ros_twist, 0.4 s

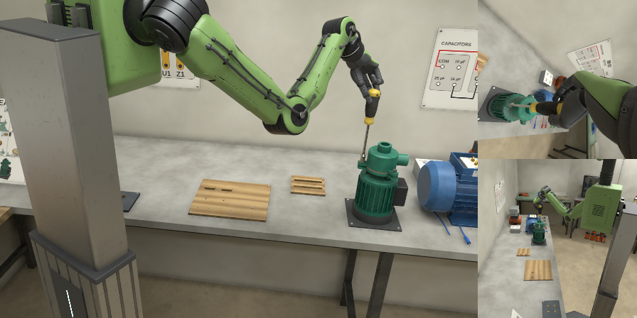R 609 -391 384, -6 -52 -85, 99 5 -10, 29, tips 15 25 124, 24 69 125, 6 68 125, -10 41 65. Base. Camera -530 -760 767, 72 52 -46, 60 -80 2

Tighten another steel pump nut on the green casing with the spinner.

twist: {linear: {x: 0.002, y: -0.006, z: 0.001}, angular: {x: 0.82, y: -0.20, z: -1.44}}
gripper: {position: 0.012}
thumb: {thumb_x: 0.001, thumb_y: 0.010, thumb_z: -0.004}
index: {index_x: 0.000, index_y: -0.009, index_z: -0.002}
middle: {middle_x: 0.000, middle_y: -0.008, middle_z: -0.003}
ring: {ring_x: 0.000, ring_y: 0.000, ring_z: -0.007}
cmd_vel: {linear: {x: 0.000, y: 0.000}, angular: {z: 0.000}}
